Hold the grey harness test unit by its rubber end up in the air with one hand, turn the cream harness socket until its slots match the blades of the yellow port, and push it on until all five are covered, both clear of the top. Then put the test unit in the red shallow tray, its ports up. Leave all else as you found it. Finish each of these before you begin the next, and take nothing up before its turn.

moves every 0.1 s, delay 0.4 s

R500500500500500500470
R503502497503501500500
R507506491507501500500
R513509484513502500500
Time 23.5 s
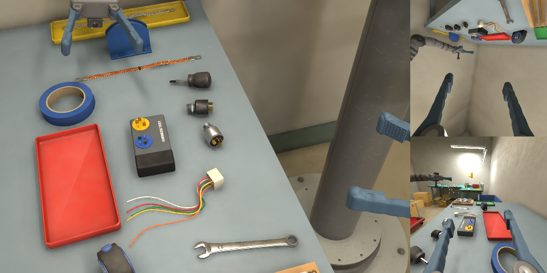C548 R450634433527507404406480472124e513638515 L550612348412507548452499412124e683611353

R518512478517503500500
R521513475520504500500
R522512474522504500500e509506495
R523511474522504500500e505504493
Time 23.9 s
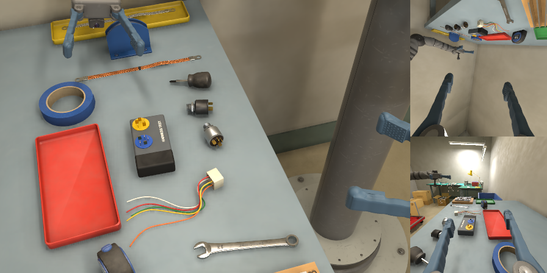C548 R451635431527511404406481472115e514638515 L550612348412507548452499412124e683611353

R524511474522504500500e501501492
R523512474522504500500e497499493
R522513474522504501500e489494497
R520516475522503500500e481488502
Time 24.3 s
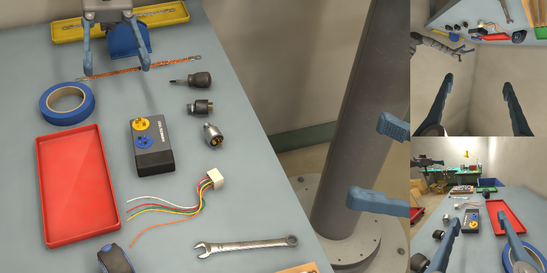C548 R458640423523534409405488472094e517641514 L550612348412507548452499412124e683611353

R518521477522503500500e474483505
R513523482520503500500e473481505
R508522488516503500500e476482504
R503516494511502500500e483487503
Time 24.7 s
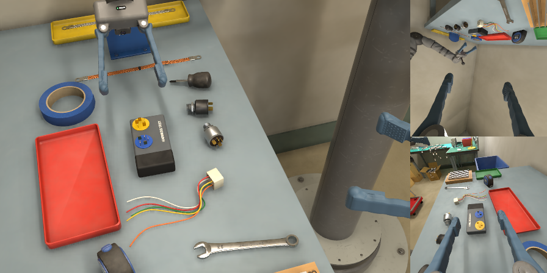C548 R466644414518557420404494474094e517641512 L550612348412507548452499412124e683611352

R501509498e491493502
hold
hold
R500502500
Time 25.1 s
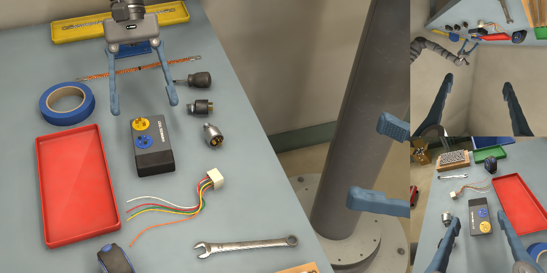C548 R471651408515574434403500477094e508635513 L550612348412507548452499412124e683611353

R501509497e500500502
R501517494e500500503
R502526491500500501500
R502529489
R503528490
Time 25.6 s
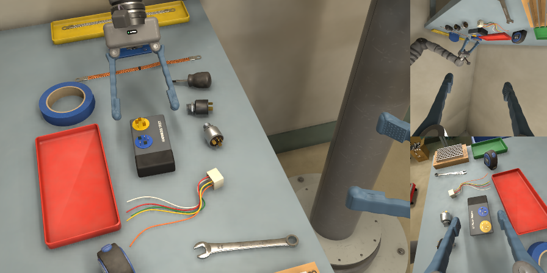C548 R471653407515576436403500477094e506633513 L550612348412507548452499412124e683611353

R502522492
R501515495
R501510496e501501500
R500506498
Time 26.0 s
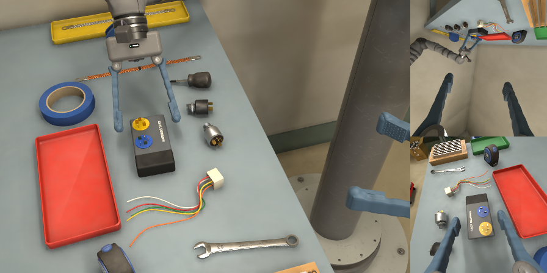C548 R472660405515576436403500477094e507634513 L550612348412507548452499412124e683611353

hold
hold
hold
R500500500500500500460 L500500500500500500460
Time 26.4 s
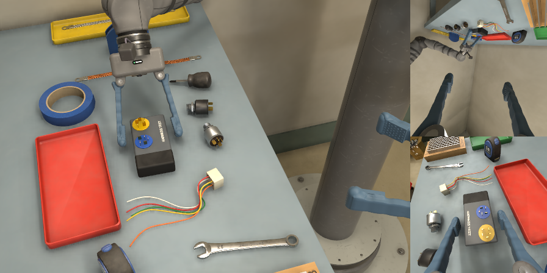C548 R472667403515576436403500477094e509635511 L550612348412507548452499412124e683611353

R500500500500500500460 L500500500500500500460
R500500500500500500460 L500500500500500500460
R500500500500500500460 L500500500500500500460
L500500500500500500467
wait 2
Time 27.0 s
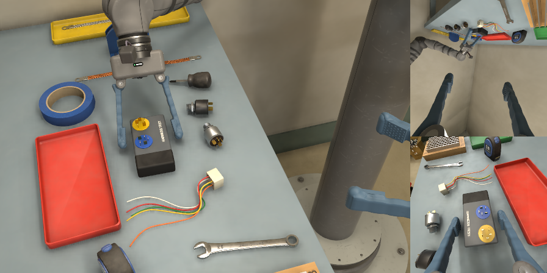C548 R472667402514576436403500477091e508635512 L550612348412507548452499412119e683611353

hold
hold
hold
R500497500 L499500501499501501500
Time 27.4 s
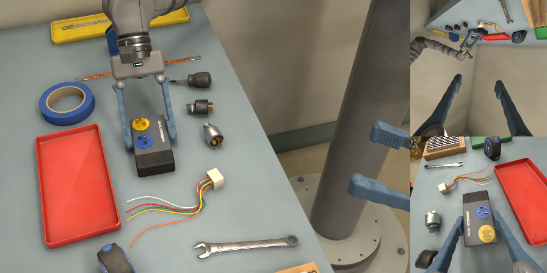C548 R472667402514576436403500477069e508635512 L550612348412507548452499412082e683611353

R500493500 L497500501497502502500
R501486499 L494500503493505504500
R502478498 L491499504489507506500
R506472495498497499500 L488498505485509508500
R510470493495493497500 L487498505483511509500
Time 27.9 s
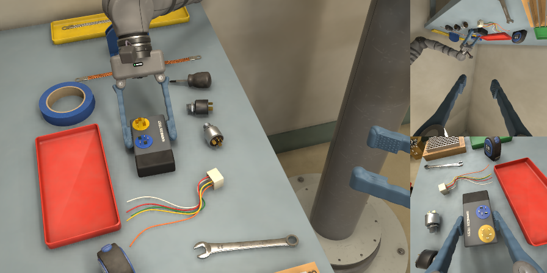C548 R472667402514576436403500477069e508635512 L550612348413507548452498413062e683611353

R515472489492489495500 L486498505483511510500
R518474487490486494500 L486497504483512510500
R521476484489484493500 L486497504483511510500
R522478484488483493500e496497483 L486496503482511509500
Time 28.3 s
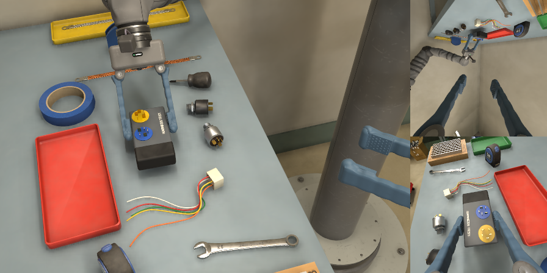C548 R473660401516575436403500476069e506633512 L547612349416507554445483418062e679612349

R523480483488483493500e496497480 L486497503483511509500
R524481483488483493500e497497479 L486497503482512509500
R524481482489483493500e495495478 L486497503483511510500
R524482482489483493500 L486497503483511510500
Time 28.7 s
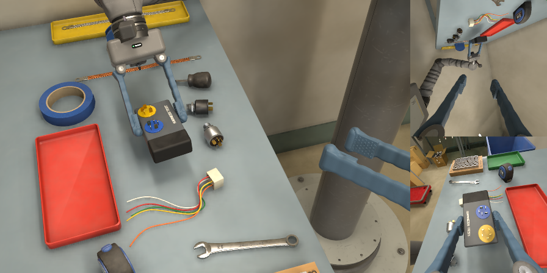C548 R480651397532566432408503460069e503631509 L542611351424510564438460432062e670612340

R525483483489483493500 L486498504483511510500
R525483483488483493500 L486498504482511509500
R525483483488483494500 L486499505482511509500
R525483483489483494500 L487500507482511510500
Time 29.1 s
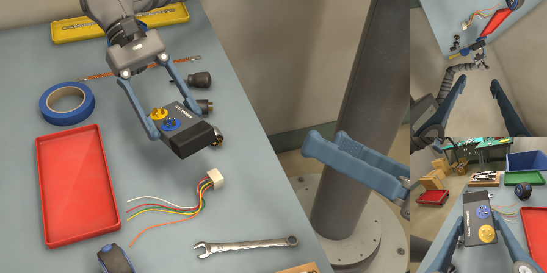C548 R488645391551553432419504442069e502630502 L537610352431516571436441451062e662609332

R524482483489483494500 L487502507483511510500
R524482483489483493500 L488503509483511510500
R523481484489484493500 L490504510483511509500
R523480484489484493500 L491505511482512510500
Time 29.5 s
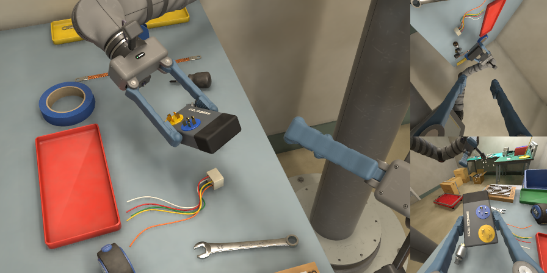C548 R497639385568539438433500426069e500627494 L532609353439525575438426474062e653606326

R520481487490485494500 L493506510484511509500
R516483489492487495500 L494505508487509507500
R510488493494491497500 L496504506491505505500
R506493496
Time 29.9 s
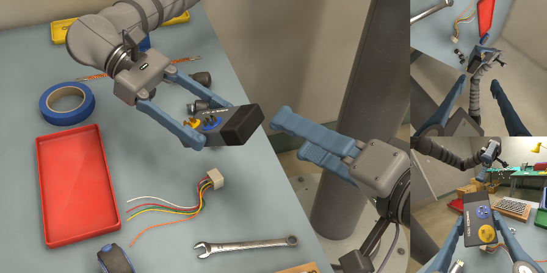C548 R505633379582526449449495414069e498622483 L528610356446534577446416498062e645605322

L499501502498501501500
L500500500
hold
hold
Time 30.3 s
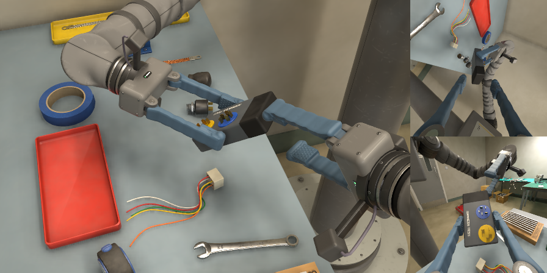C548 R510628376590517460461489409069e497616473 L526612359451541577453413516062e639604320

L497503507
L492506513
L487510521
L485511524
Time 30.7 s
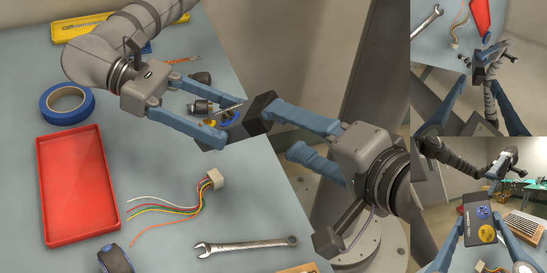C548 R510627376590517460462488408069e497615472 L526612359451541577454413517062e639604320

L486511523
L489509519
L492507513
L494505509
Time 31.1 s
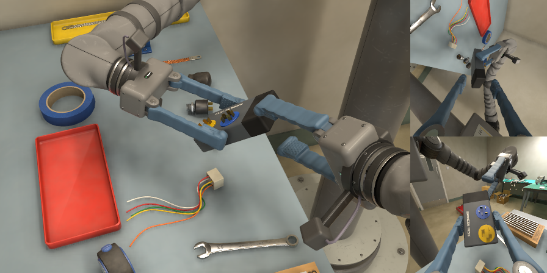C548 R510627376590517460462488408069e497615472 L523614364451541577454413518062e637606321

hold
hold
hold
hold
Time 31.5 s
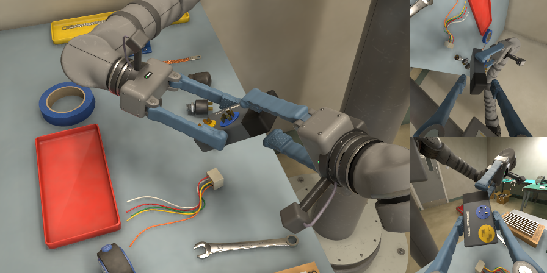C548 R510627376590517460462488408069e497615472 L519618370451541577454413517062e633610322

L500500500501499500460
L500500500501500500460
L500500500500500500460
hold
L500500500500500500460
L500500500500500500474
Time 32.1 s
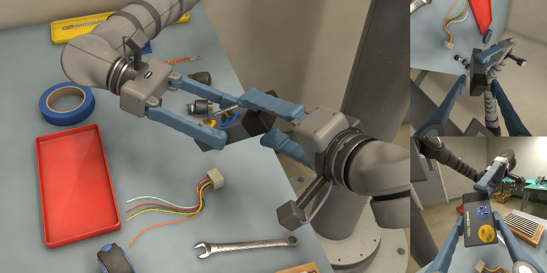C548 R510627376590517460462488408069e497616472 L519618371451541577454413517062e632611323

hold
hold
hold
hold
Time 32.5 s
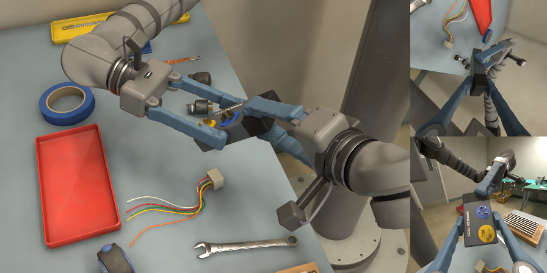C548 R510627376590517460462489408069e497615472 L519618371451541577454413517030e632611323

hold
hold
R500500500500500500521
hold
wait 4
